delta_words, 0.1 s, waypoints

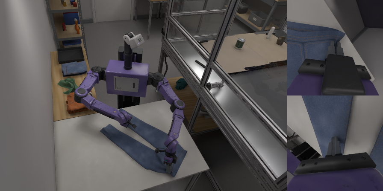R -17 1311 1005, 22 87 43, -39 49 -78, 0. L 266 1302 624, 5 91 -41, -51 -33 -79, 8. Base. Camera 1329, 5 70 71, 100 -7 0

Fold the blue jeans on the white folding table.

R left 30 down 1 near 13 ccw 6 L right 4 away 13 tipaway 4 ccw 4 tipleft 2 close 4 B500500500
